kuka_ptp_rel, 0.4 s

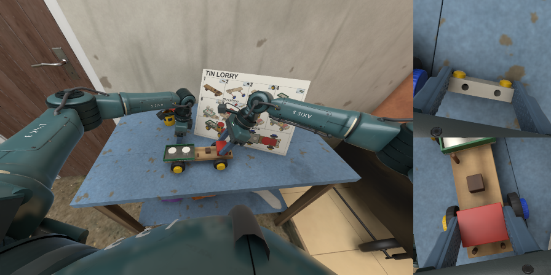R joints 85 20 -91 84 -73 66 -48, 466 40 80, -14 46 -88, 96 30 0, 49. L joints 84 34 -98 77 -99 90 152, 529 245 16, -7 23 -97, 95 30 1, 71. Torso joints 295. Base. Head 13 44. Camera 109 18 467, 70 16 -69, 22 -98 0

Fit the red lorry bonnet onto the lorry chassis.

R: PTP_REL {A1 -0.52, A2 -0.12, A3 -0.19, A4 -0.31, A5 -0.28, A6 -0.33, A7 -0.32}
R: GRIP(37.5)
L: PTP_REL {A1 -0.03, A2 -0.06, A3 0.00, A4 -0.15, A5 0.01, A6 -0.02, A7 -0.08}
L: GRIP(59.5)
